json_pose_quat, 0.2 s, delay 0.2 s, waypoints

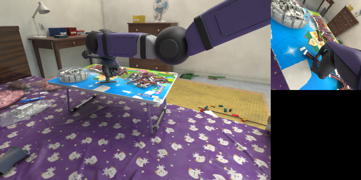R 646 -186 226, -5 5 -100, 46 -89 -7, 0, tips 18 36 105, 19 58 104, 7 33 70, -8 29 64, -17 31 56. Base. Camera 244 413 494, 37 -84 -40, -92 -40 -1
{"arm": {"position": [0.646, -0.186, 0.226], "rotation": [0.029, -0.971, -0.238, 0.021], "gripper": 0.000, "thumb": [0.018, 0.036, 0.105], "index": [0.019, 0.058, 0.104], "middle": [0.007, 0.033, 0.070], "ring": [-0.008, 0.029, 0.064], "little": [-0.017, 0.031, 0.056]}, "base": [0.000, 0.000, 0.000]}

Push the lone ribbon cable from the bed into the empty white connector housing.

{"arm": {"position": [0.650, -0.178, 0.220], "rotation": [0.037, -0.978, -0.203, 0.012], "thumb": [0.019, 0.041, 0.101], "index": [0.020, 0.052, 0.101], "middle": [0.007, 0.032, 0.070], "ring": [-0.008, 0.028, 0.063], "little": [-0.016, 0.030, 0.057]}}
